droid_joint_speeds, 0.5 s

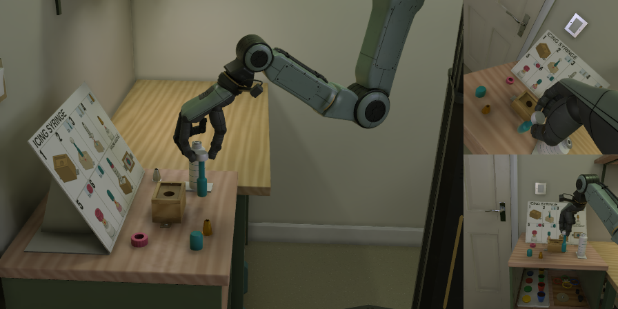R joints -35 5 118 -7 -87 10, 495 286 143, 0 0 -100, 92 40 0, 26, tips 20 33 148, 30 79 150, 8 77 149, -14 49 74. Torso joints 753. Camera 100 1519 703, 23 -89 -40, -97 -26 1

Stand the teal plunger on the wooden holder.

[0.00, 0.39, -0.24, 0.01, -0.14, -0.03, 0.91, 0.000, 0.010, -0.001, 0.000, -0.005, 0.001, 0.000, -0.003, -0.001, 0.000, 0.004, -0.011, 0.000]
